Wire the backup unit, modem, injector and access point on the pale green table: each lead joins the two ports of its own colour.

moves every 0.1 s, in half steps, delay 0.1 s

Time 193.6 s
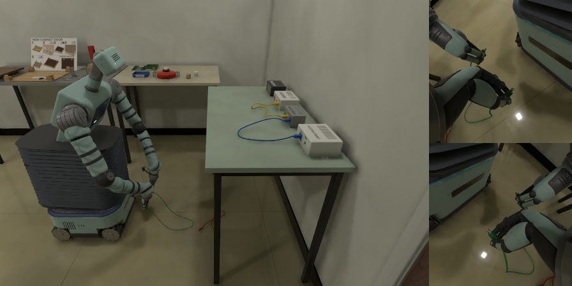C530 R388782537480595475500526597008t512529604i520549606m506548605e365684487 L388782573480593530500469595008t513473605i520453605m505454605e370683625

R492502500 L492502500
L496498502500500502500
hold
hold
R506490500 L506488500500500498500
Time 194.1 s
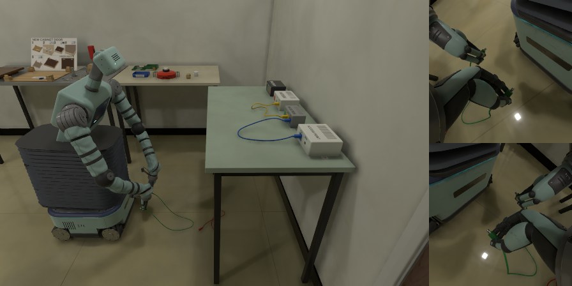C530 R387784537480595475500526597008t512529604i520549606m506548605e364684489 L387784574479593530500469595008t513473605i520453605m505454605e369684624

R514480501500500498500 L516478501500500496500
R526468501500500496500 L530466502498502494500
R538458500500498494500 L542452502498502494500
R546448501500498494500 L550444505498502492500
R550444501500498494500 L554440505496502492500
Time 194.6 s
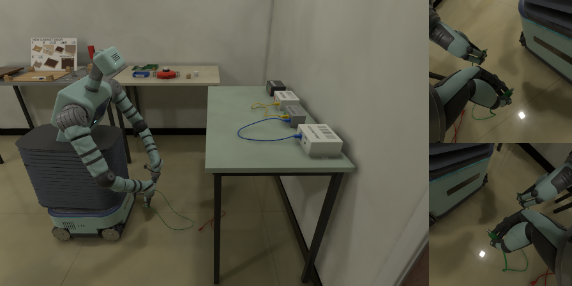C530 R394776537483595474500526597008t512529604i520549606m506548605e367682485 L395775574483594529500470595008t513473605i520453605m505454605e373682629

R552444501500498492500 L556438503496502492500
R552444501500498492500 L554440503498504492500
R546444499500500492500 L550442501498506492500
R538444500500504494500 L544444500496512492500
R528440500500514494500 L542440496496520494500
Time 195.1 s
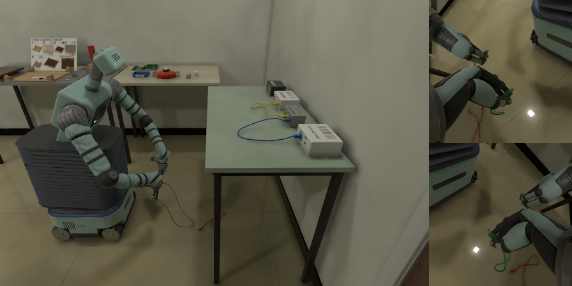C530 R408762538490596474501526596008t512529604i520549606m506548605e374677479 L411760574492596526502474596008t513473605i520453605m505454605e380676637

R516436499500522494500 L539436490496528494500
R510430499500530492500 L541434488496532494500
R508424500500534492500t501511497m499493497 L543432488496534494500
R506428500498532494500 L541434490494534494500
R504436500498530496500 L535440490494530496500
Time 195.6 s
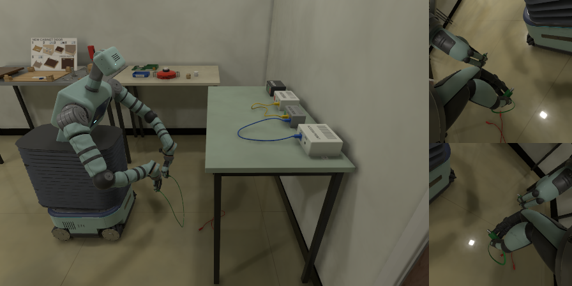C530 R413743537490596476527526593008t512529604i520549606m506548605e374672470 L423743571505597522528477593008t513473605i520453605m505454605e389669637

R504454500500522496500 L526456493498520498500
R502472502500512498500 L516472497498512498500
R500484500498506498500 L506486500
L500494500500502500500
R498498500500500500500
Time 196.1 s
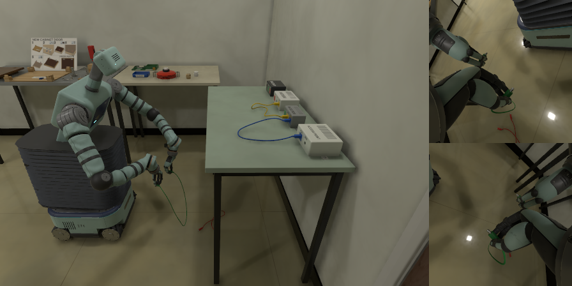C530 R414735538489597476541526587008t512529604i520549606m505548605e373670466 L428735570509598519541479589008t513473605i520453605m505454605e394664636

hold
hold
R500496500
L498498502
hold
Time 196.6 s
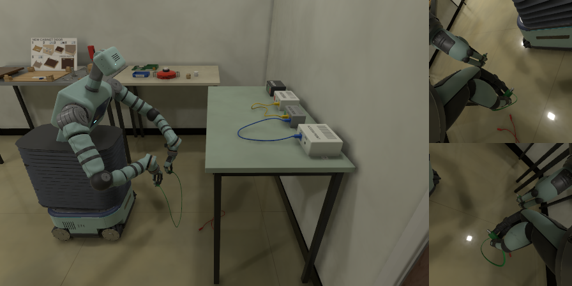C530 R414735538489597476541526588008t512529604i520549606m505548605e373670466 L428735570509598519541479589008t513473605i520453605m505454605e394664635

L498498502
hold
hold
hold
B502502500
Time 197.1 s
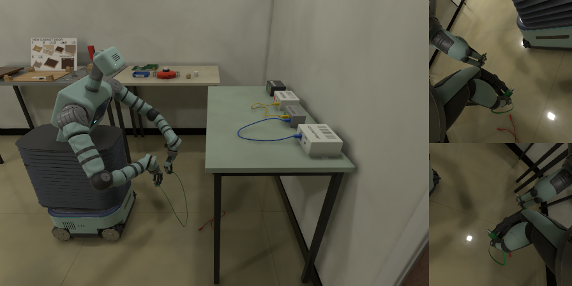C530 R414735537489597476541526588008t512529604i520549606m505548605e373670466 L428735570509598519541479589008t513473605i520453605m505454605e394664636

B508509500
B518520500
B528530500
B535536501
B537538501
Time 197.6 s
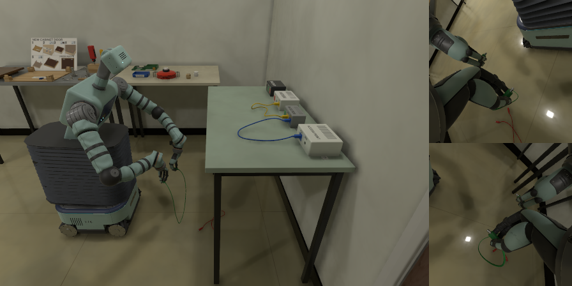C530 R423735548489597476541526588008t512529604i520549606m505548605e380670474 L438735580509598519541479589008t513473605i520453605m505454605e402664643

B535537500
B529531500
B521522501
B511511501
hold
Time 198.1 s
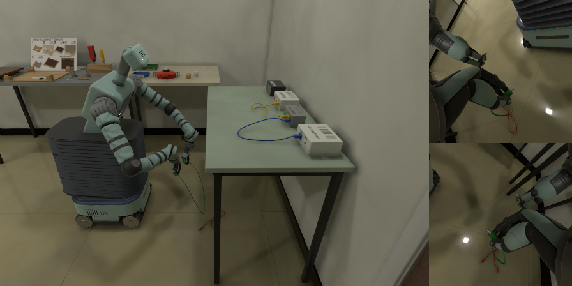C530 R439735565489596476540527588008t512529604i520549606m505548605e398670492 L454735597509598518541480589008t513473605i520453605m505454605e419664662

hold
hold
hold
hold
hold
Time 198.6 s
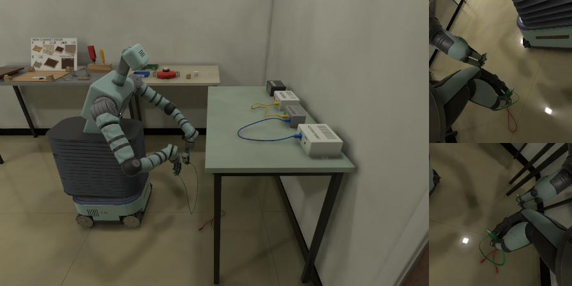C530 R439735564489597476540526588008t512529604i520549606m505548605e398670493 L453735597509598519541479589008t513473605i520453605m505454605e419664662

hold
hold
hold
hold
hold
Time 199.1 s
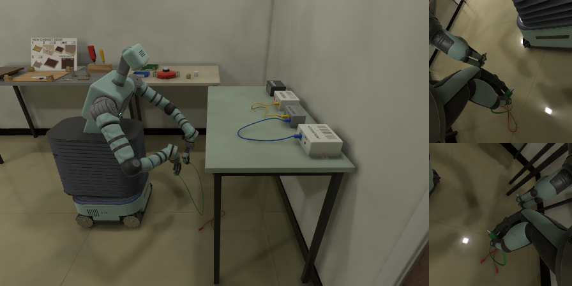C530 R439735564489597476540526588008t512529604i520549606m505548605e398670493 L454735597509598519541479589008t513473605i520453605m505454605e419664662

hold
hold
hold
Lt499487496i499504499
hold
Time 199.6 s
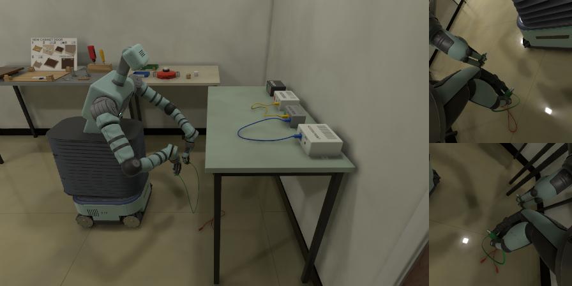C530 R439735564489597476540526588008t512529604i520549606m505548605e398670493 L454735597509598519541479589008t513473605i520453605m505454605e419664662

hold
hold
hold
hold
hold
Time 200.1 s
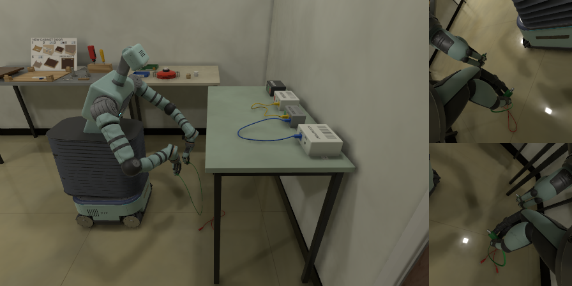C530 R439735564489597476540526588008t512529604i520549606m505548605e398670493 L454735597509598519541479589008t512473605i520453605m505454605e419664662

hold
hold
hold
hold
hold
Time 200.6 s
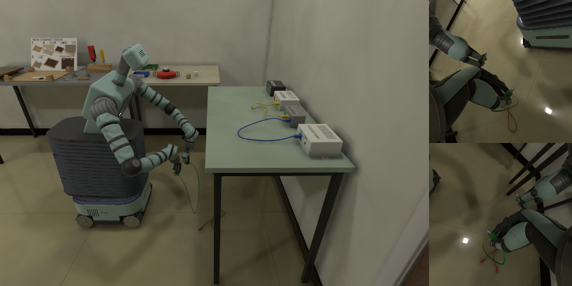C530 R439735564489597476540526588008t512529604i520549606m505548605e398670493 L454735597509598519541479589008t512473605i520453605m505454605e419664662

hold
hold
hold
hold
hold
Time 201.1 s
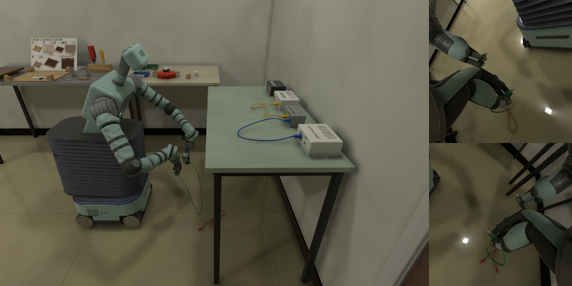C530 R439735564489597476540526588008t512529604i520549606m505548605e398670493 L454735597509598519541479589008t512473605i520453605m505454605e419664662

hold
hold
hold
hold
R504500502 L504498500
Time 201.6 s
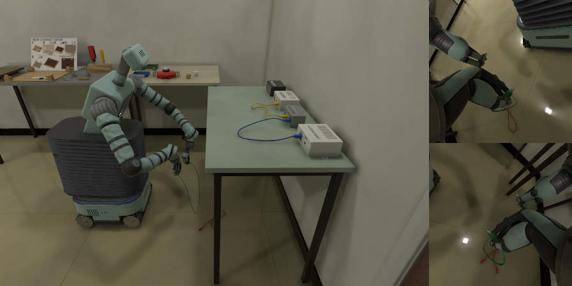C530 R439735564489597476540526588008t512529604i520549606m505548605e398670493 L454735597509598519541479589008t512473605i520453605m505454605e419664662

R508504506500502498500 L512502501500502498500
R517510511498506496500 L522506501502506496500
R525516515498508494500 L532510500502508496500
R525516515498508494500 L542512502502508494500
R523514515498506496500 L544514502502508492500
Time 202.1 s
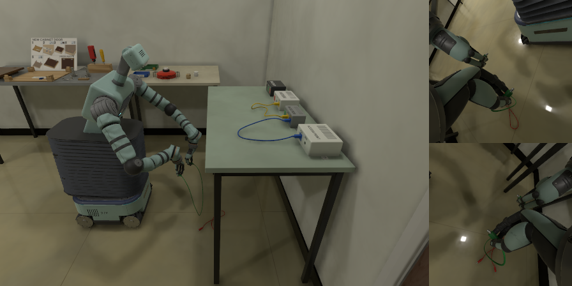C530 R444738567490597476545526585008t512529604i520549606m505548605e399672497 L460738597512597519544478587008t512473605i520453605m505454605e421663658

R517512511498504496500 L538510500502508494500
R510510507 L528508500502506496500t501487496
R502510506500502498500 L516506501502504496500
R496514504 L506506504
R492518504 L498510504
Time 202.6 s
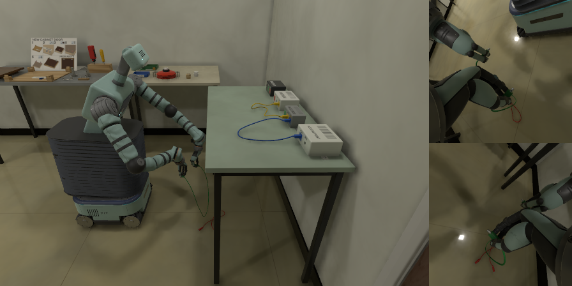C530 R447743569491596475548526584008t512529604i520549606m505548605e401674502 L469742597517597520548474584008t513473605i520453605m505454605e423662647

R492520506 L492516504500500498500
R492520506 L490522507
R490516507 L490522507
R486512507 L488516507
R483512511 L486510507
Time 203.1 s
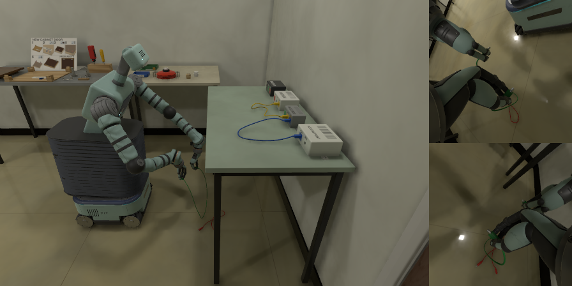C530 R445749570492596475548526584008t512529604i520549606m505548605e399676504 L467748599517596520548474584008t513473605i520453605m505454605e421663644

R477516517502500502500 L481510513500500500500
R471520520 L475516519500500502500
R469522524 L469520524
R467522526502502502500 L463522526502500502500
R465522524502502504500 L463522526502498504500
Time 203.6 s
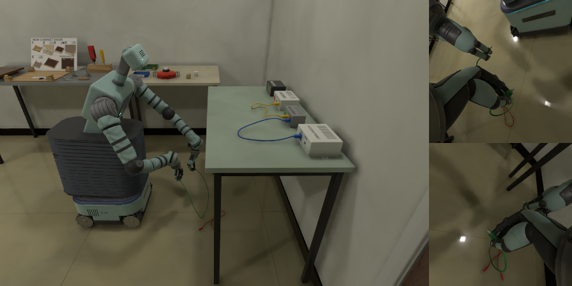C530 R438755576490597476548526584008t512529604i520549606m505548605e396680508 L461753603517597520548474584008t513473605i520453605m505454605e418667649

R465522524 L463524526
R467522524502500502500 L463524526502500502500
R469522522 L465522526502500504500
R469522522500500502500 L467522524
R471524522502502504500 L469522522500498502500
